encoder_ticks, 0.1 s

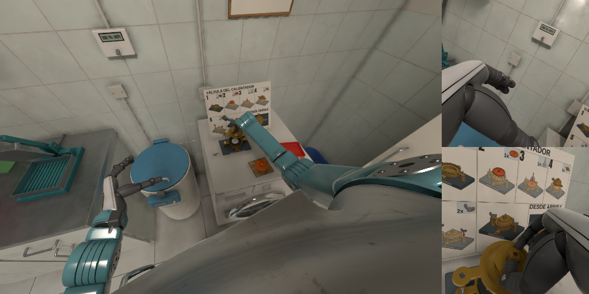R joints 23 21 -12 78 -4 -63 74, 568 -362 150, 30 18 -94, 57 -82 2, 7, tips 17 31 107, 18 61 109, 7 44 63. L joints -17 14 -23 136 -13 -36 90, 388 79 334, 54 -77 -33, -84 -54 -12, 96, tips 15 12 123, 21 -106 124, 4 -106 125. Torso joints 524. Base. Camera 86 -33 725, 56 -27 -78, -44 -90 0
2312,2284,1909,2930,2002,1333,2888,7,17,31,107,18,61,109,7,44,63,1850,2210,1787,3598,1901,1636,3073,96,15,12,123,21,-106,124,4,-106,125,524,0,0,2048

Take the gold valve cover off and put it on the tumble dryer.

2286,2281,1910,2981,1993,1303,2896,0,18,40,102,20,50,102,7,45,63,1849,2210,1788,3599,1900,1636,3073,96,15,12,123,21,-106,124,4,-106,125,524,0,0,2048
